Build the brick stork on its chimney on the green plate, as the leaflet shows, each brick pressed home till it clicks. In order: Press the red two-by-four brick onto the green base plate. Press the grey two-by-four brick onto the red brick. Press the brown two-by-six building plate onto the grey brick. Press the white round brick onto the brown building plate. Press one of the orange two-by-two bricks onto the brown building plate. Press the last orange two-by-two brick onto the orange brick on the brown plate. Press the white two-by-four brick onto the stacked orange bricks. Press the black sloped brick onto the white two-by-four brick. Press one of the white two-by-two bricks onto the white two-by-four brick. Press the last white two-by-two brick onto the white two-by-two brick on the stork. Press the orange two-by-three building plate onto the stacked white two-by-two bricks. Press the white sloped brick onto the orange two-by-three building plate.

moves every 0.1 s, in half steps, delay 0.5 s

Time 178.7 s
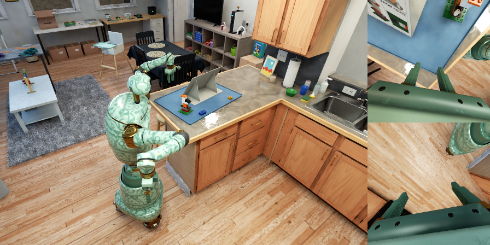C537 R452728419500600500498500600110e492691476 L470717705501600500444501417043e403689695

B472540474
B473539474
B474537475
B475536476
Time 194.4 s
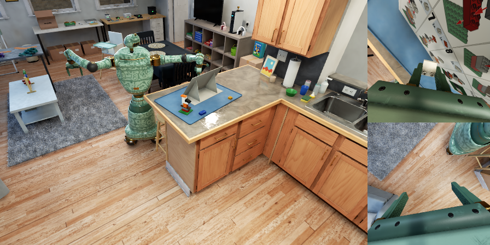C537 R231728753500600500599500513110e292692720 L536735751500600501483501402031e506706811

L466472451499516498500e485472458
L480484472e491484476
L492492491e495490494
Le500498497
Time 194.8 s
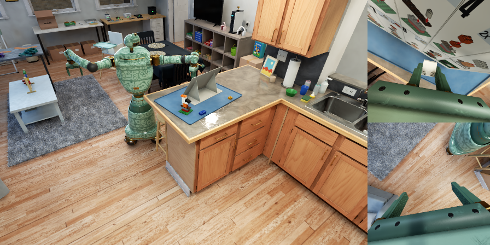C537 R231728753500600500599500513110e292691720 L522725731499600501445501416031e504700793

hold
hold
hold
L498500501
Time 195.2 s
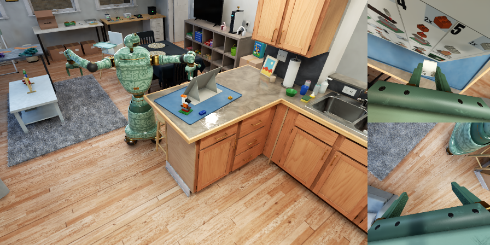C537 R231728753500600500599500513110e292691720 L517721724500600501440501420031e501695787

hold
B502496501
B507490502
B512484503
B516478503
B519472504
